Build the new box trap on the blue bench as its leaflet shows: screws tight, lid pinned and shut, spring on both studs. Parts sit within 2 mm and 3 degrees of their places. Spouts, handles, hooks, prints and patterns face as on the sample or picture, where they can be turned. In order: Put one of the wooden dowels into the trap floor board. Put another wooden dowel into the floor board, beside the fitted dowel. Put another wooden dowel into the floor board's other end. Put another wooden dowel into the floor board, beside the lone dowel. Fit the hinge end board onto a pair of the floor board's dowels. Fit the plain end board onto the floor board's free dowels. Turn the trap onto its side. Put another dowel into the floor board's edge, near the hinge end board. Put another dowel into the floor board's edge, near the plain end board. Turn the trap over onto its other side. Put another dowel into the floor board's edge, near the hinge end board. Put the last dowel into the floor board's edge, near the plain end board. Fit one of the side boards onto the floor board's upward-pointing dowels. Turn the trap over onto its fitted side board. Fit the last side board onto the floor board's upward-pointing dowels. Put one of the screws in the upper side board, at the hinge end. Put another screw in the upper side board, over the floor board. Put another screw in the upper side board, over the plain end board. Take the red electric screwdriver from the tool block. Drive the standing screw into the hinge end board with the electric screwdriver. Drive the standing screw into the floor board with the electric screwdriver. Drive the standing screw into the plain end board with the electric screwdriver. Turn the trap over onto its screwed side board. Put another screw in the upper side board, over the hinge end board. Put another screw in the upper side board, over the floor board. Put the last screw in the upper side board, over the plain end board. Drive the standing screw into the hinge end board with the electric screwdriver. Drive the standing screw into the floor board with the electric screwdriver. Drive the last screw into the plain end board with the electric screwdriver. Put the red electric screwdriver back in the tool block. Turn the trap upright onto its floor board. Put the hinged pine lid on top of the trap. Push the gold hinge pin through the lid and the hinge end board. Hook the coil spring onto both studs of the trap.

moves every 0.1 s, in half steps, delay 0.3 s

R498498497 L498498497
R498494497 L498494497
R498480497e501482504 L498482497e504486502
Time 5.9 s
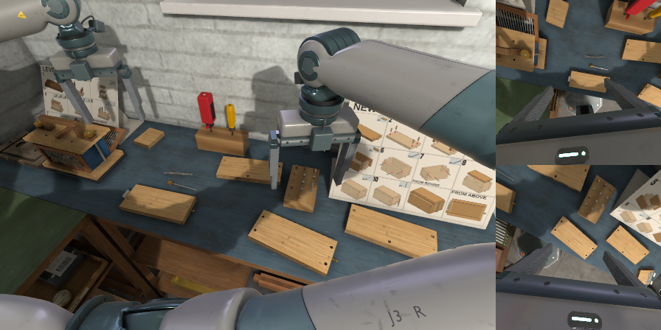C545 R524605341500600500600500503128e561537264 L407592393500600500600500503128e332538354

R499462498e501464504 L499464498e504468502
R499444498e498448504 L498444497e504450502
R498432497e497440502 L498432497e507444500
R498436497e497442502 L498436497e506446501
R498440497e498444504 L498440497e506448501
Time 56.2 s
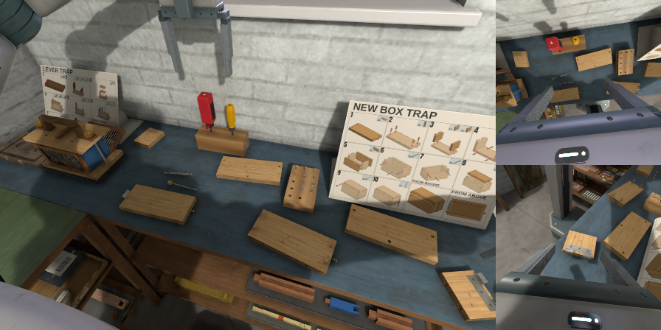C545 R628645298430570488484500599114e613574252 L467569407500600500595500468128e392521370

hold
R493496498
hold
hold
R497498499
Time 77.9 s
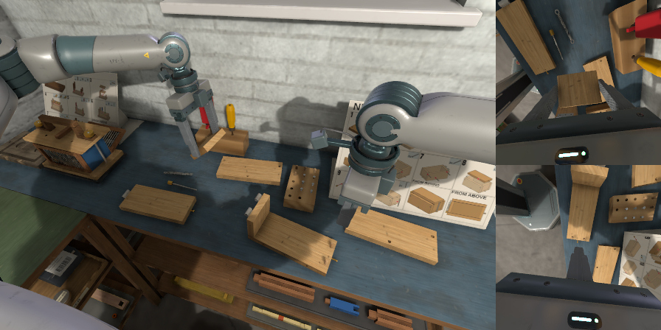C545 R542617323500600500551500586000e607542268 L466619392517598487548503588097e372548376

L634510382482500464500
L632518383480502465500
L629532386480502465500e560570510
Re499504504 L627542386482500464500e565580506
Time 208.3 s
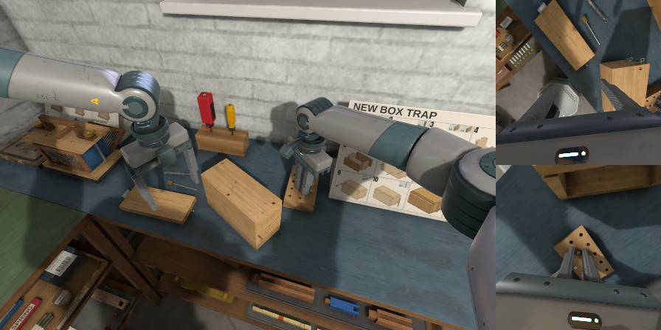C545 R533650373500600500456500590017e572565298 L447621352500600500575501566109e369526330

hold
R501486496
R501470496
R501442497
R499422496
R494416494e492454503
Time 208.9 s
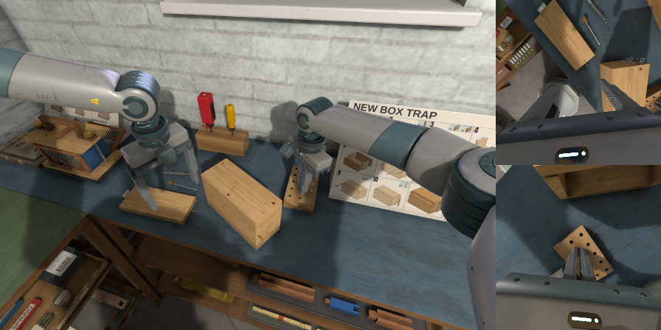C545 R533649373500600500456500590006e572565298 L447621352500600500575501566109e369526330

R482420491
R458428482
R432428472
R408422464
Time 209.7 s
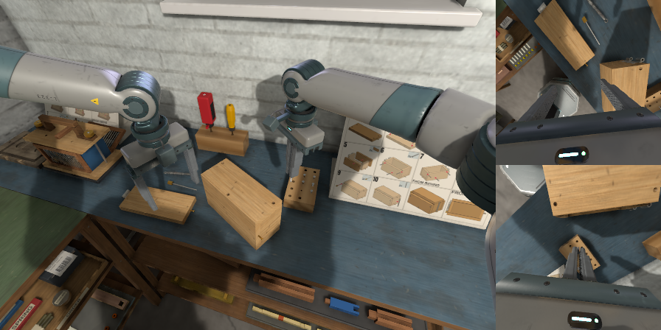C545 R521625368500600500456500590006e570551298 L447621352500600500575501566109e369526330

R451460479
R474480486 L503498497
R489490491500500500500
hold
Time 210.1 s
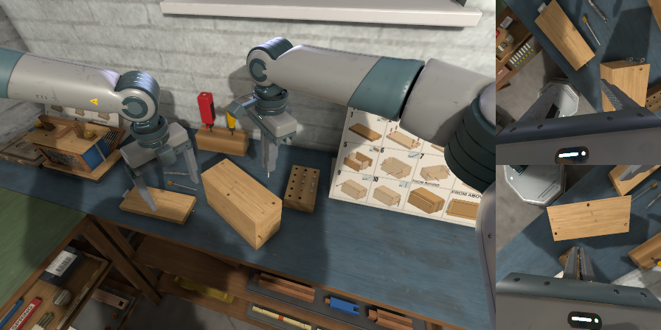C545 R505613363500600500456500590006e563543299 L446621352500600500575500566109e369526330

hold
hold
R501498497
hold
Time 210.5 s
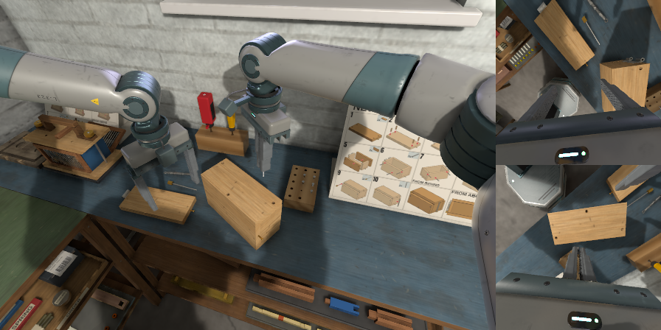C545 R503611362500600500456500590006e561541299 L447621352500600500575501566109e369526330

R504498499
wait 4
B506506500
B516517500
B526530500
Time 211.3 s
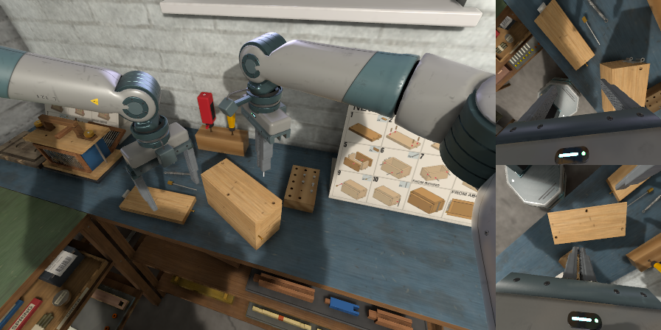C545 R503611362500600500456500590006e561541300 L447621352500600500575501566109e369526330

B534538500
B538542500
B537540500
B531535500
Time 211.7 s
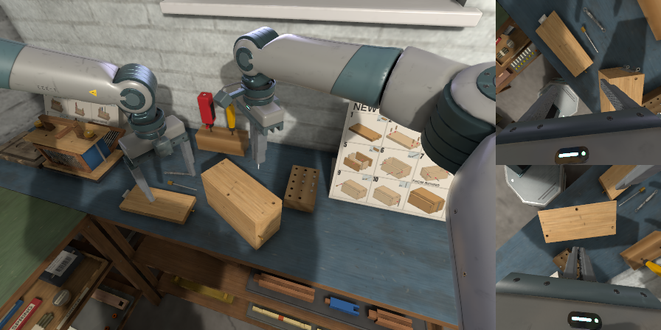C545 R498611371500600501456499590006e557542307 L442621361499600500575501566109e365526338

B523525500
B512513499
hold
hold
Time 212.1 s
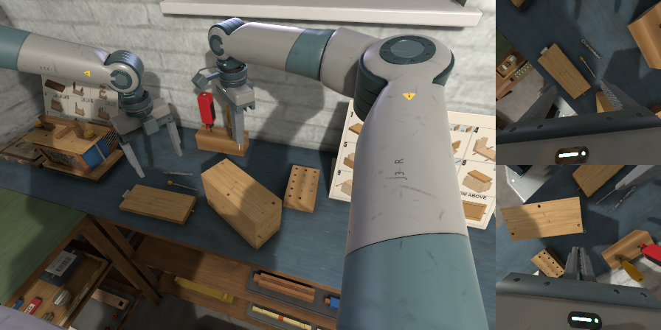C545 R486612392501600499456501590006e546541327 L430622381500600499575501566109e354526358

hold
hold
hold
hold
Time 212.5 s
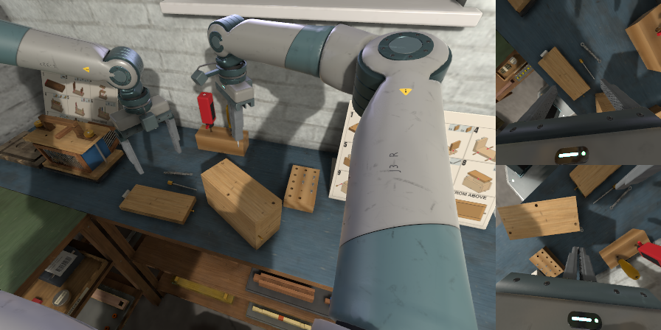C545 R487611392500600500457500590006e545541330 L430621382499600500575500566109e352525362

hold
hold
hold
hold
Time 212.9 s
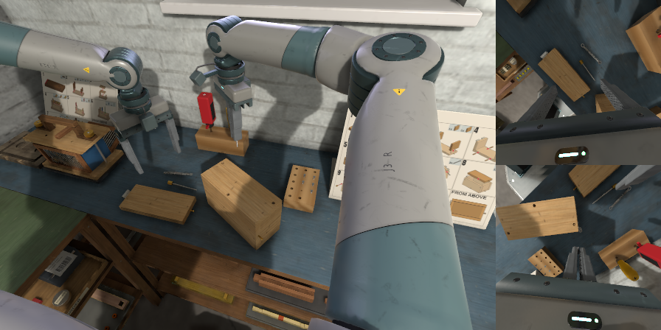C545 R485612393500600500456500590006e544541331 L429622383500600499575501566109e352526362

hold
R499498496
R492500488
R479500475
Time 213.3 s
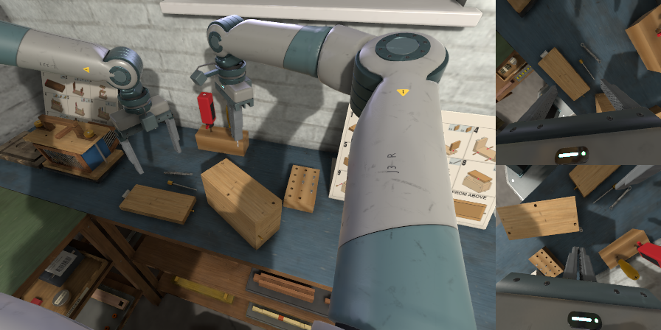C545 R486611393500600500457500590006e544541330 L430621383500600500575500566109e352526362

R457504455
R442506441
R443508443
R455506454e487498504
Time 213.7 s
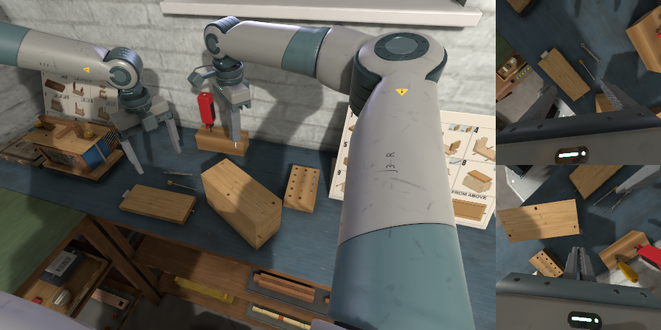C545 R484612391500600500457500590006e544541331 L430621383500600500575501566109e352526362

R474504473499500503500e491498503
R489500485e494500502
hold
hold
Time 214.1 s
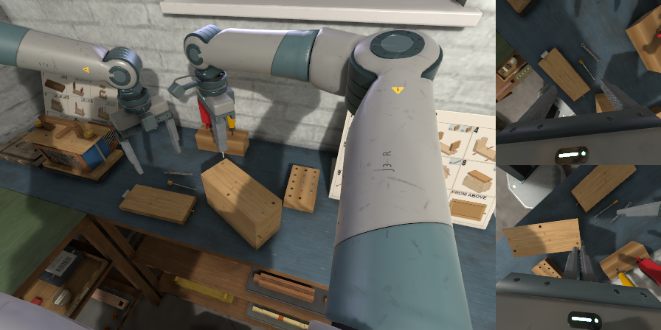C545 R475613383500600500457500590006e543541331 L429621383500600500575500566109e352526362

hold
R504508499
R504516499
R506522498
R504520499
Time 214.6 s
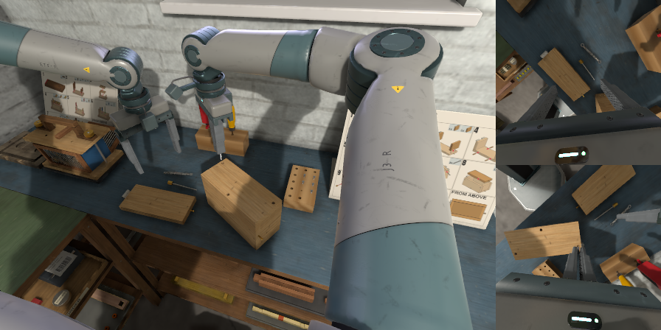C545 R474613382499600500457500590006e542540331 L430621383500600500575501566109e352526362

R503516497
R501512497
R501508497
hold
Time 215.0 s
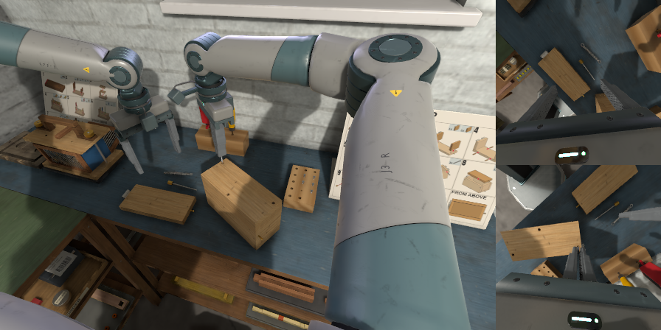C545 R474616382499600500457500590006e543542331 L429621383500600500575501566109e352526362

hold
R501500497502500499500
hold
R501498497
